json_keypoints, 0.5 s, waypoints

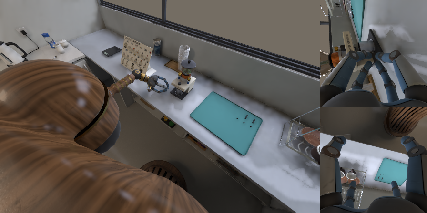R 364 -469 1303, 0 0 -100, 61 79 0, 195, tips 0 -110 179, 109 0 179, 0 109 179, -109 0 179. L 691 394 943, 42 -80 -43, -77 -6 -64, 21, tips 0 20 179, 20 0 179, 0 -20 178, -20 0 179. Base. Camera 93 42 1640, 47 33 -82, 57 -82 0
{"right": {"points": [364.7, -468.8, 1422.9, 299.0, -554.3, 1303.0, 429.9, -383.2, 1302.8], "thumb": [0.0, -109.6, 178.9], "index": [109.4, 0.0, 179.0], "middle": [0.0, 109.4, 179.0], "ring": [-109.4, 0.0, 179.0]}, "left": {"points": [640.3, 489.8, 995.3, 675.2, 392.9, 930.4, 706.6, 395.4, 956.4], "thumb": [0.0, 20.2, 178.8], "index": [20.4, 0.0, 178.9], "middle": [-0.3, -20.3, 178.5], "ring": [-20.2, 0.1, 178.7]}, "base": [0.0, 0.0, 0.000]}

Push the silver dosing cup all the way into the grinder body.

{"right": {"points": [365.1, -469.0, 1422.7, 299.4, -554.5, 1302.9, 430.3, -383.4, 1302.6]}, "left": {"points": [638.1, 495.0, 1098.3, 642.8, 419.4, 995.1, 718.1, 412.0, 1042.6], "thumb": [0.0, 44.6, 179.3], "index": [44.8, 0.0, 179.2], "middle": [-0.3, -44.6, 179.2], "ring": [-44.5, 0.1, 179.4]}}
